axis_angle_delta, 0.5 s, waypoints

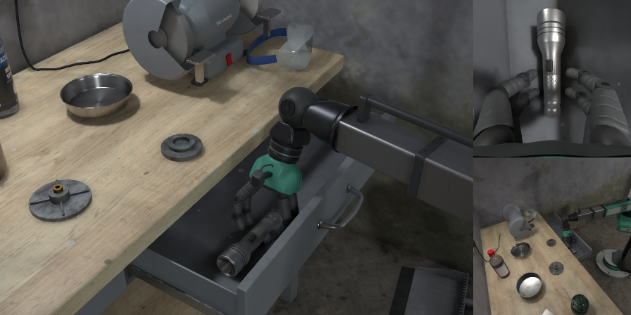R 554 490 760, -22 32 -92, 68 73 10, 44, tips 18 -30 146, 18 30 146, -18 30 146, -18 -30 146. Camera -236 654 1509, 80 -12 -59, -16 -99 -1

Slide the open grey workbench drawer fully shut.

position: 0.0 0.0 11.6; rotation: -0.69 -0.68 0.24 0.1; gripper: 4.4; thumb: 0.0 0.0 0.0; index: 0.0 0.0 0.0; middle: 0.0 0.0 0.0; ring: 0.0 0.0 0.0
